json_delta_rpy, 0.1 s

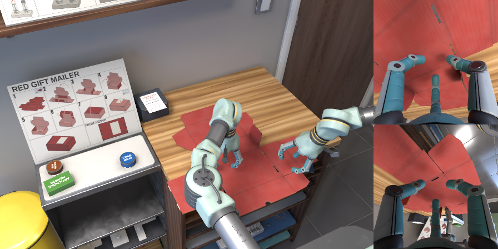R 508 -139 80, 30 20 -93, -38 92 8, 50, tips 0 -33 147, 28 17 146, -28 17 147. L 621 57 52, 2 -6 -100, 1 100 -6, 50, tips 0 33 147, 28 -17 147, -28 -17 147. Base. Camera -40 496 981, 66 -29 -69, -41 -91 -1

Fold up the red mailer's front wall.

{"right": {"position": {"x": -14.0, "y": 13.1, "z": -5.5}, "rotation": {"roll": -3.3, "pitch": -2.0, "yaw": 2.0}}, "left": {"position": {"x": -0.2, "y": -0.4, "z": 0.0}, "rotation": {"roll": 0.4, "pitch": 0.3, "yaw": 0.0}}}
